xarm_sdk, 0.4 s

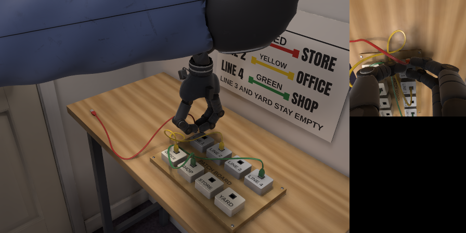R 559 -713 55, 0 0 -100, 67 -74 0, 1, tips 0 -14 158, 15 13 160, -15 6 157. Base. Camera -202 -790 605, 82 15 -55, 19 -98 1
arm.set_servo_cartesian([559.2, -713.0, 54.9, 179.9, 0.1, 42.4])
arm.set_gripper_position(3)
arm.move_thumb(0.0, -13.5, 158.3)
arm.move_index(15.2, 13.3, 160.4)
arm.move_middle(-15.2, 5.8, 157.1)
base.move(0.0, 0.0, 0.0)

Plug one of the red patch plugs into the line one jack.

arm.set_servo_cartesian([558.3, -714.5, 55.1, 179.8, 0.2, 42.4])
arm.set_gripper_position(0)
arm.move_thumb(0.0, -7.9, 154.2)
arm.move_index(15.2, 5.7, 156.0)
arm.move_middle(-15.2, 5.7, 157.3)
